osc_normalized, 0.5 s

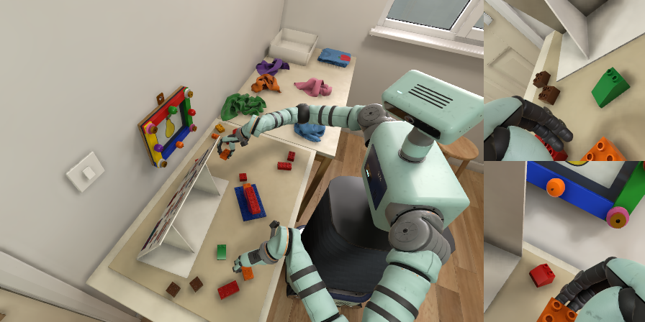R 661 -155 92, 13 32 -94, 93 -37 1, 26, tips 13 21 104, 18 59 105, 3 60 105. L 505 282 60, 0 0 -100, -92 -39 0, 42, tips 13 -12 104, 18 -66 105, 3 -66 105. Base. Camera 539 528 868, 4 -65 -76, -99 -14 6

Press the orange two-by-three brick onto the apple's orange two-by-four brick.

[-0.359, 0.373, 0.085, -0.004, 0.007, 0.578, 0.71, 0.000, 0.000, 0.000, 0.000, 0.000, 0.000, 0.000, 0.000, 0.000, 0.000, 0.000, 0.000, 0.000, 0.000, 0.000, -0.03, 0.000, 0.000, 0.000, 0.000, 0.000, 0.000, 0.000, 0.000, 0.000, 0.000, 0.000, 0.000]
